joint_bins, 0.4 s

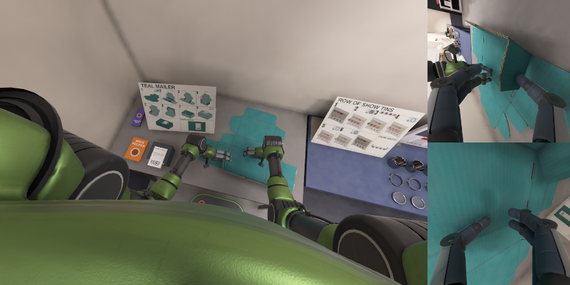R joints -7 3 70 -6 -73 -82, 451 -106 29, 0 56 -83, -1 83 56, 30, tips 0 -23 144, 12 24 147, -12 24 147. L joints -11 -10 85 16 -72 -79, 377 23 79, 7 -83 -56, -5 56 -83, 59, tips 0 39 145, 12 -37 147, -12 -37 147. Torso joints 821. Base. Camera 84 16 1002, 37 9 -92, 24 -97 0

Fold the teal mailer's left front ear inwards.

128 128 128 128 128 128 130 128 128 128 128 128 128 128 128 128 98 124 134 125 134 158 119 128 128 128 128 128 128 128 128 128 128 128 128 128
